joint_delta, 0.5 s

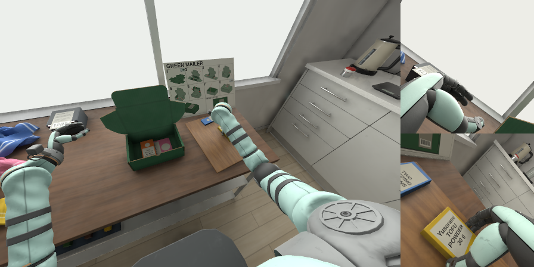R joints 39 27 -5 85 44 -139 135, 553 -386 782, 0 0 -100, 17 -98 0, 55, tips 13 6 104, 18 73 105, 3 74 105. L joints 26 14 11 102 56 -46 69, 629 223 930, 55 -82 -14, -83 -56 0, 30, tips 13 -18 104, 17 -61 105, 3 -61 105. Torso joints 197. Base. Head -22 39. Camera 167 -32 1314, 59 -29 -75, -36 -93 7

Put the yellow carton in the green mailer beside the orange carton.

R513484536532521431500483t501519498i500487499m500493499 L500500500501500499501499t500500500i500500499m500499500 B500500500
